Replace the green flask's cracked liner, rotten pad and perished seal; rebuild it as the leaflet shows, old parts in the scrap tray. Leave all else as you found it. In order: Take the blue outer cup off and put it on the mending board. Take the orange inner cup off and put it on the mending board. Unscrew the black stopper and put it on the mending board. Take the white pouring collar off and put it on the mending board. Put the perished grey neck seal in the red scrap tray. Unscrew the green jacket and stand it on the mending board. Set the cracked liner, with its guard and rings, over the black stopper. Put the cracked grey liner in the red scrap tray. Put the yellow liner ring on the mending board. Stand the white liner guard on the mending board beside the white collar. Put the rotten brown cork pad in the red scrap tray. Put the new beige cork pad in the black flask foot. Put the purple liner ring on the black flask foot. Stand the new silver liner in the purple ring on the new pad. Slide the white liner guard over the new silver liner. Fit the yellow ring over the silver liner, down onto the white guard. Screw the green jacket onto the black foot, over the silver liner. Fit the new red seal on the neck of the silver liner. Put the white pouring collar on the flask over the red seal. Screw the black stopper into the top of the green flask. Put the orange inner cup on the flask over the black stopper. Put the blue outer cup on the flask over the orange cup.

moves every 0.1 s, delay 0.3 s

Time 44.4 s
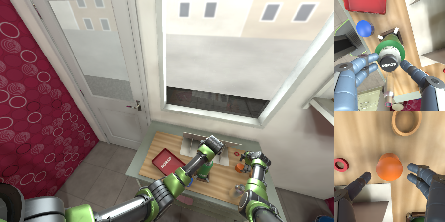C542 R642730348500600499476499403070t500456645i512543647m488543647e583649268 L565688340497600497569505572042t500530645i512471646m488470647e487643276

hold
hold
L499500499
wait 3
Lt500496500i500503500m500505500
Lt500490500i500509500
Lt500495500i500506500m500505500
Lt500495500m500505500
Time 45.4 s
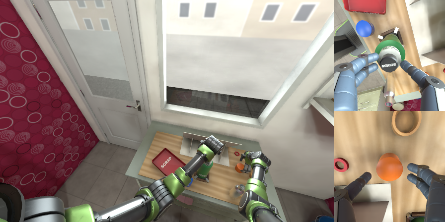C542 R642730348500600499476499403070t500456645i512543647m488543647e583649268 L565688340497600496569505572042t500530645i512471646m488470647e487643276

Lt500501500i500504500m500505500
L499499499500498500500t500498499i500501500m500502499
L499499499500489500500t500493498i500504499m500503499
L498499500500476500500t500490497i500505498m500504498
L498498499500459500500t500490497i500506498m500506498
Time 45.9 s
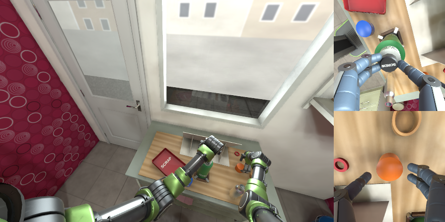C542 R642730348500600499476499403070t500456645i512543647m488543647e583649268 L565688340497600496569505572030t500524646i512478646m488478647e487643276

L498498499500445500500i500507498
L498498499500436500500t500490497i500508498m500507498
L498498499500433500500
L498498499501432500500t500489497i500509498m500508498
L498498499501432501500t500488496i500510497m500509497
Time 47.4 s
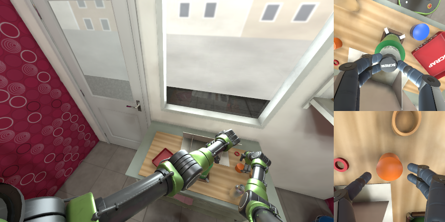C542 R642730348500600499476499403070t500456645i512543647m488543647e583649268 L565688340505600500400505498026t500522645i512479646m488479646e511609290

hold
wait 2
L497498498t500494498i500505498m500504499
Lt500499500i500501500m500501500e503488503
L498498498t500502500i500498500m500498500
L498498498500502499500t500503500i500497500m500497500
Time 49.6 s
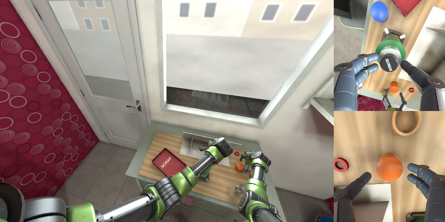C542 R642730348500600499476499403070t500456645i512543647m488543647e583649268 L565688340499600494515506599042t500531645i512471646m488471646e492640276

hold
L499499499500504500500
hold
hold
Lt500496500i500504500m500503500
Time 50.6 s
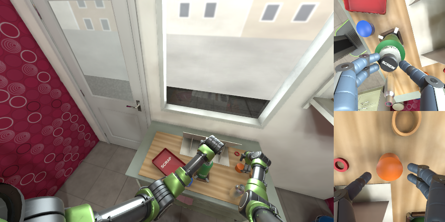C542 R642730348500600499476499403070t500456645i512543647m488543647e583649268 L565688340496600496569505572035t500526645i512475646m488474646e487643276

L498499499500489500500t500496500i500504500
L498499499500476500500t500499500i500501500m500500501
L498499499500459500500t500493498i500505499m500504499
L498499499500445500500t500488496i500508498m500508498
L498499499500436500500t500486495i500511497m500510497
L498498500501432500500
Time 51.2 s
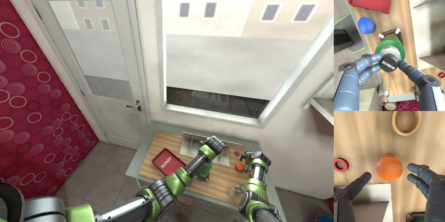C542 R642730348500600499476499403070t500456645i512543647m488543647e583649268 L565688340497600495556506583030t500524646i512477647m488477647e488643276

L498498499501431500500t500486496i500512497m500510497
L497498499501431500500t500487496i500512496
L498498499501431500500
L498498498500431501500
L498498498500431501500
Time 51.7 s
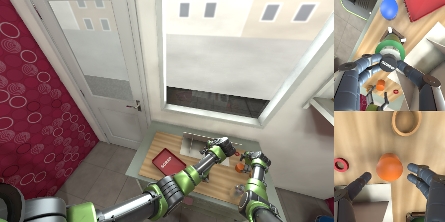C542 R642730348500600499476499403070t500456645i512543647m488543647e583649268 L565688340502600494466506594027t500522645i512478647m488478646e496636278

L498498498500433501500
L497498498500443501500
L495497497500455501500
L495497496500472500500
hold
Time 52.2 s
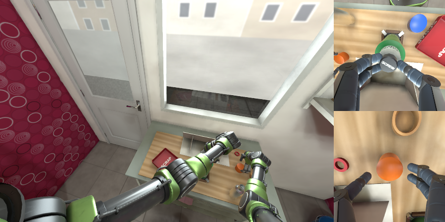C542 R642730348500600499476499403070t500456645i512543647m488543647e583649268 L565687340506600499402506521027t500522645i512478646m488479646e508618287

L496498497
hold
hold
hold
Lt500493498i500506499m500505499
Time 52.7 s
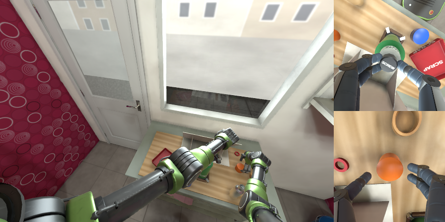C542 R642730348500600499476499403070t500456645i512543647m488543647e583649268 L564687339505600500401505489027t500522645i512478646m488479646e511606291

L497498498t500500501i500501500m500501500
Lt500502500i500498500m500498500
L498498498500502500500t500503500i500497500m500497500
L498499499500511500500t500503500i500496500m500496500
L498499499500524500500t500505500i500494500m500494500
L497500499500541500500t500506500
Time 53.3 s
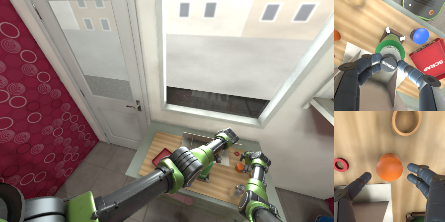C542 R642730348500600499476499403070t500456645i512543647m488543647e583649268 L564687340505600500401505489030t500524646i512477647m488477647e511606292

L497499498500556500500t500504500i500497500
L497498498501564500500
L498498499501568500500
L498498499501569500500
L499499500501569500500
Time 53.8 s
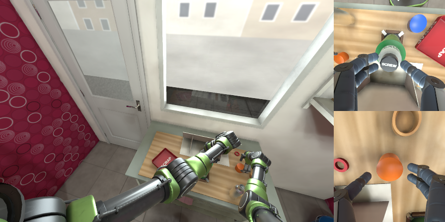C542 R641730348500600499476499403070t500456645i512543647m488543647e583649268 L565687340505600497408506539043t500531645i512471647m488471647e508617287

L499499499501569500500
L499499499501569500500
L499499499501569500500
L499499500501567499500
L499499500501557499500
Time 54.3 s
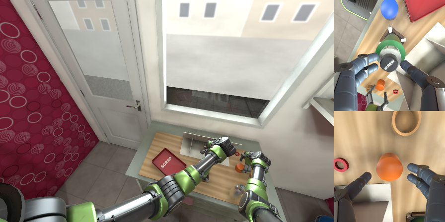C542 R642730348500600499476499403070t500456645i512543647m488543647e583649268 L565687340501600494485506599043t500531645i512471647m488471647e496635278

L499499500501544499500
L499499500501527499500
L499499499
hold
L498499499500501500500
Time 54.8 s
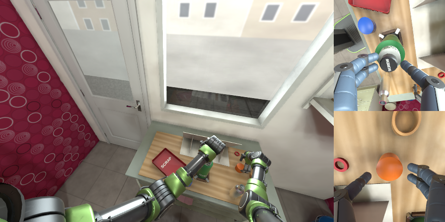C542 R642730348500600499476499403070t500456645i512543647m488543647e583649268 L565687340496600496564505577043t500531645i512471647m488471647e488642276

hold
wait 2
Lt500492500i500505500m500508500
Lt500490500m500510500
Lt500495500i500505500m500505500
Lt500495500i500506500m500505500
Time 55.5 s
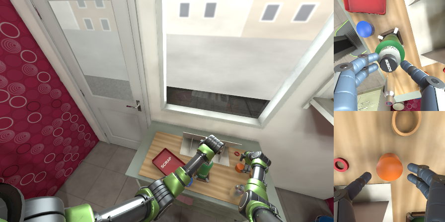C542 R642730348500600499476499403070t500456645i512543647m488543647e583649268 L565687340497600496569505572043t500531645i512471647m488471647e487643276

L499499498500499500500t500500499i500505500m500500499
L499499499500497500500t500494498i500503499m500505499
L499499499500489500500t500489496i500506497m500509497
L499499499500477500500i500505498
L498498499500459500500m500508498
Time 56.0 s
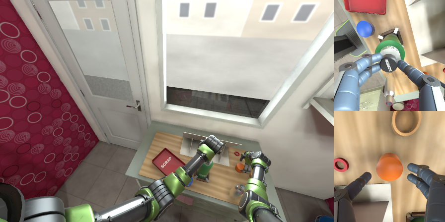C542 R642730348500600499476499403070t500456645i512543647m488543647e583649268 L565687340497600496569505572029t500524646i512478647m488477647e487643276

L498498499500445500500
L498498499500436500500i500506498
L498498499501432500500m500509498
L498498499501431500500t500489497i500507498m500510497
L498498499501431501500t500488496i500508498m500511497
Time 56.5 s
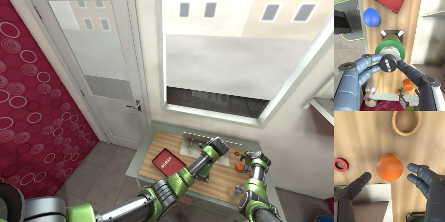C542 R642730348500600499476499403070t500456645i512543647m488543647e583649268 L565687340499600494525506597027t500522645i512478646m488478646e490641276

L498498499500431501500t500487496i500509498
L498498498500431501500
L498497498500431500500
L497497498500433501500
L497497498500442501500
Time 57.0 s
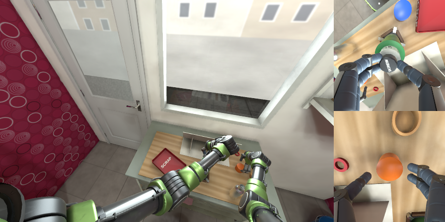C542 R642730348500600499476499403070t500456645i512543647m488543647e583649268 L565687340504600495431506573026t500522645i512479646m488478646e501630280

L497496498500455501500
L497496497500472500500
Le506475509
Lt500492498i500505498m500508498
hold
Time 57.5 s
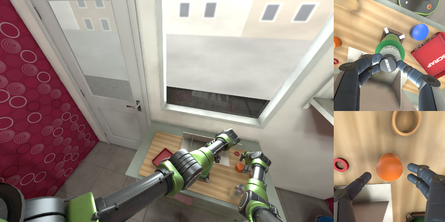C542 R642730348500600499476499403070t500456645i512543647m488543647e583649268 L565687340505600500400505496026t500522645i512479646m488478646e511608291

hold
hold
hold
Rt500504500i500496500m500496500 L497498498500505500500e497511497
Rt500506500 L497498498500509500500e493519494
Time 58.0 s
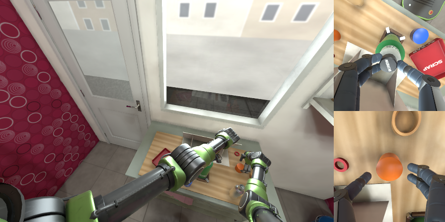C542 R642731348500600499476499403070t500456645i512543647m488543647e583649268 L565687340505600500401505489027t500522645i512478646m488478647e513602293

Rt500503500i500497500m500497500 L497497498500514500500
Rt500507500i500494500m500494500 L497497498500516499500
Rt500500501i500499500m500499500 L497496498500519499500
R499497499t500499500 L497497498500521500500
R497491498500499500500i500502500 L498496498501523500500
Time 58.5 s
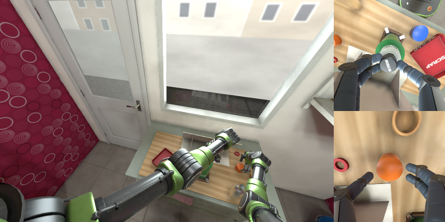C542 R642730348500600499476499403063t500460645i512540647m488540647e583649268 L565686340505600500400505500027t500522645i512478646m488478647e511608291

R495483497500498500500 L498496499501524500500
R486473492500496500500m500501500 L498496498500524500500
R478463487500494499500 L498495499500524500500
R466458480500491500500 L498494499500524500500
R459456475500489500500 L497493499501523500500
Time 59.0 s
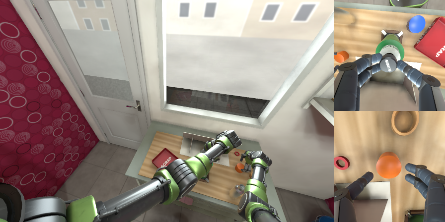C542 R641727348500600499477499403062t500459645i512539647m488538647e582650267 L564685340505600498405505532027t500522645i512478646m488478647e507618286

R453458472500487500500 L496489499501518500500
R451460471500486500500 L492487499501511500500
R449462474500485501500 L481489500500505500500
R447462477499484501500 L467495502
R445461483499483501500 L451504503
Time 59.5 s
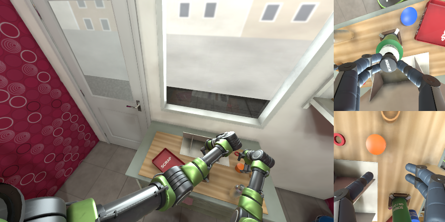C542 R626710339501600500492500400063t500459645i512539647m488539647e571657256 L564682340504600497420505560027t500522645i512478646m488478647e504625283

R443461488499483500500 L440511503
R443461494500483501500 L433517503
R443461500500484501500 L432520503
R443462506500484501500 L432522503
R443463511500485501500 L433524503
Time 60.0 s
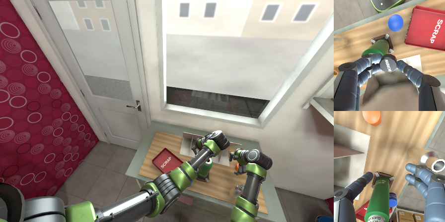C542 R603694332501600500515500401063t500459645i512539647m488539647e560661245 L547682342504600496422505562027t500522645i512478646m488478647e493637280

R444468515500486501500 L434525503500501500500
R445475516500487501500 L434526503
R451488514500489501500 L434527503
R459501512500492501500 L434528503
R471518508500493500500 L435529503
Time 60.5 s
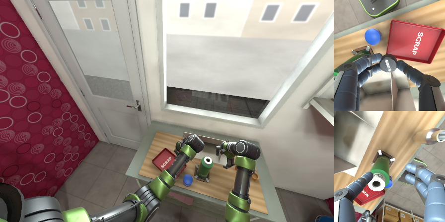C542 R580679336500600500537500407063t500459645i512539647m488539647e558661246 L519693344504600496422506563027t500522645i512478646m488478647e474651274

R480531505500494500500 L436530503
R489537502 L438532503
R495534500 L439533503
R499527499 L440536502
R500520499 L442540502i500505499m500509497
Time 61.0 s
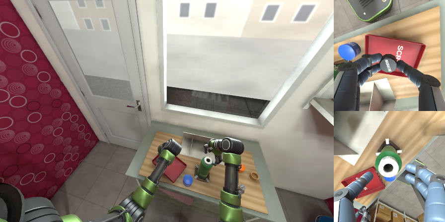C542 R566684340500600499548499412063t500459645i512539647m488539647e556661248 L492705346505600496423506563027t500522645i512478646m488478647e458658265

R500512499 L447545502t500490497i500506499m500510497
L453548502t500488496i500507498m500511496
L465549501t500487496i500509498m500512496
L477546500
L488536500
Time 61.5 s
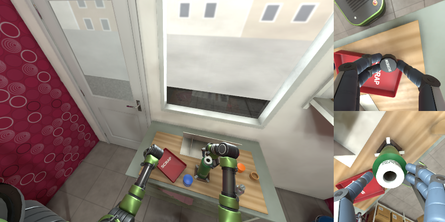C542 R565694341500600500548500412063t500459645i512539647m488539647e555662244 L467722347505600496423506563027t500522645i512478646m488478646e449661258

L495525499
L499516499
L500512499t500492498i500505498m500508497
R499499499 L500507499
hold
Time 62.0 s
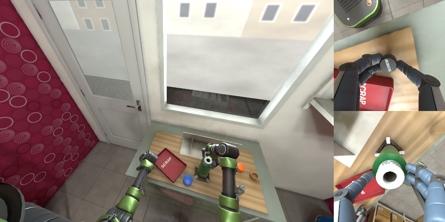C542 R566694341500600500548500412063t500459645i512539647m488539647e555662244 L459739348504600496423506563026t500522645i512479646m488478646e447661258

hold
Lt500490497i500506498m500510497
Lt500489496i500507498m500511497
Lt500487496i500508498m500512497
L500501499
L500502499
L500503499
hold
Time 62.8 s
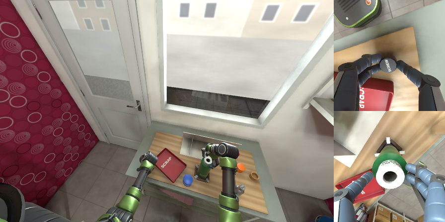C542 R565694341500600500548500412063t500459645i512539647m488539647e555662244 L459741348504600497422505563026t500521645i512478646m488478646e447661259

hold
R500499500500499500500
hold
hold
R500500499 L500500499
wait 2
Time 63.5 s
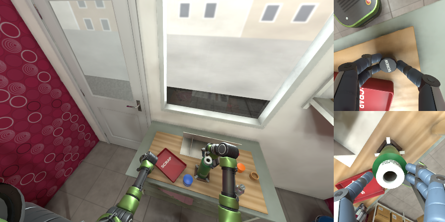C542 R565694341500600500549500413063t500459645i512539647m488539647e555662245 L459741348504600497422505563026t500521645i512478646m488478646e448661259

hold
L500499499
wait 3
Rt500501500i500499500m500499500 L500500499t500489496
Rt500505500i500495500m500495500 L500502499t500495498i500504499m500506498
L499503499t500501500i500499500m500499500
Rt500505500i500495500m500495500 Lt500502500i500498500m500498500
Rt500505500i500495500m500495500 L499501499t500503500i500497500m500497500
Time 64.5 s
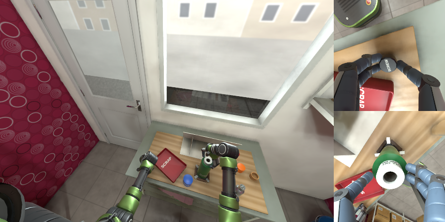C542 R565694341500600500549500413063t500459645i512539647m488539647e555662244 L459741348504600496422506563026t500521645i512478646m488478646e448661259

Rt500505500i500495500m500495500 L500494499t500504500i500496500m500496500
Rt500505500i500495500m500495500 L500486499t500507500i500494500m500493500
Rt500505500i500495500m500495500 L500481499m500495500
Rt500505500i500499500m500501500 L500481498
Rt500506499i500495499m500495499 L500486499
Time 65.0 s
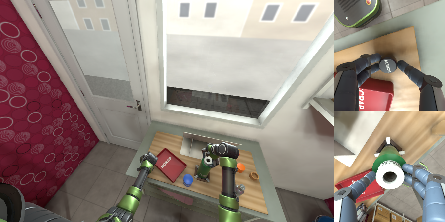C542 R565694341500600500549500413049t500467645i512532647m488532647e555662244 L459741348504600496422506563032t500525645i512475646m488475646e447661259

R499499499t500519494i500485496m500485496 Lt500501500
R499496499t500530488i500475492m500475492
R500493499t500533486i500473491m500473491
R500489499t500532486i500472491m500472491
R500486499
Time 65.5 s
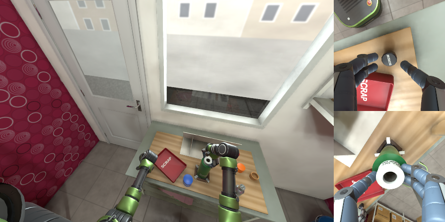C542 R565694341500600500549500413043t500470645i512530647m488530647e555662244 L459735348504600497422505563043t500531645i512470646m488470646e447661257

R499489498
R499490499
hold
R500496500
hold
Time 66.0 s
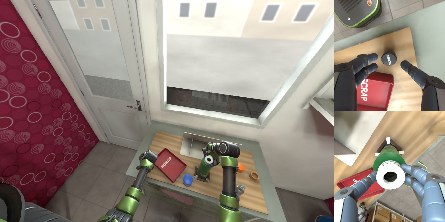C542 R565690341500600500549500413040t500472644i512530646m488530646e556662245 L460735348504600496422506563044t500531645i512470646m488470646e447661257

hold
hold
hold
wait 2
L501500500
hold
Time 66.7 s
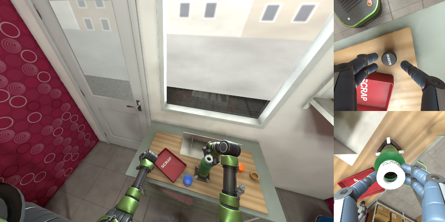C542 R565689341500600500549500413040t500472644i512530646m488530646e556661246 L459735348504600496422506563044t500531645i512470646m488470646e447661257

hold
L500499499
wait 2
R500492498 L501492498500501500500t500505500i500495500m500496500
R501484498500501500500 L505485497t500505500
R507478497500502500500 L515474493501503500500t500504500
R516478495500503500500 L527468488501505500500
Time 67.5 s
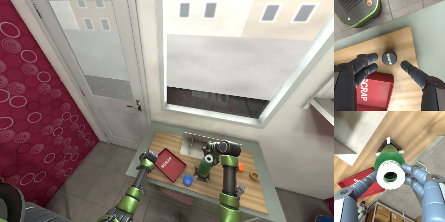C542 R565689341500600500549500413040t500472644i512530646m488530646e556661246 L460735348504600496422506563044t500531645i512470646m488470646e447661257

R532484491500505500500 L539464483500508501500
R545491487500507500500 L548465479500509501500t500500501
R551504486500509500500 L554467477500510501500
R548516487500509500500 L557469476500511500500
R540533489500511500500 L558471477500512500500
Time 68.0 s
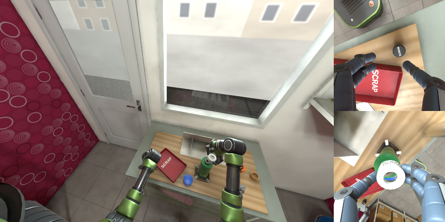C542 R570682339500600500546500411040t500472644i512530646m488530646e557661248 L468725345504600497426505567052t500535645i512466646m488467646e448662254

R531546491500512499500 L558472479500513500500
R521558493500513499500 L558472482500514500500
R513565495500514499500 L559472486501514500500
R506568497500514499500 L560472489501514500500
R502570498500514499500 L561472493501514500500
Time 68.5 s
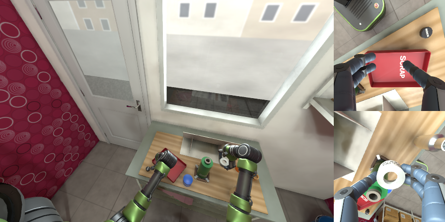C542 R589690335499600500533500405040t500472644i512530646m488530646e558661245 L491712336502600497438503578052t500535646i512466646m488466646e451661253

R499569499500513499500 L562472497500514499500
R499568498500511499500 L561472501500514499500
R498562499500509499500 L561472505500514500500
R498553499501506499500 L560472509501513500500
R498538499501504500500 L560473512501513500500
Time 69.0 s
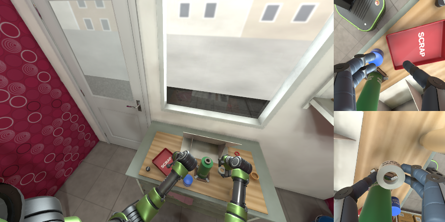C542 R593719334500600499513499401040t500472644i512530646m488530646e556662240 L517700332500600499456501590052t500535646i512466646m488466646e462659259

R499526498 L560474514501512499500
R499516499 L560478514501511499500
R499511499 L558482514501509499500
R499506500 L549491511501507500500
L538500509500505500500
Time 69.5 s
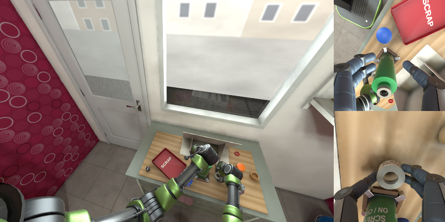C542 R593741334500600499504499400040t500472644i512530646m488530646e557662241 L544689335500600499474501597052t500535646i512466646m488466646e480650269

Rt500530487i500471490 L523512505500503499500
L512518503
L503520501
L500517500
L499511499
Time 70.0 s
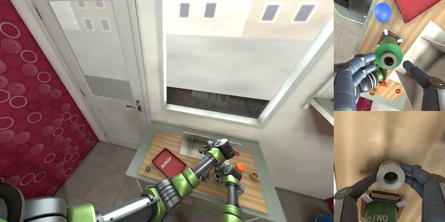C542 R593744334500600499503499400040t500472644i512530646m488530646e557662242 L564686341499600499484500599052t500535646i512466646m488466646e495638276

hold
hold
hold
hold
hold
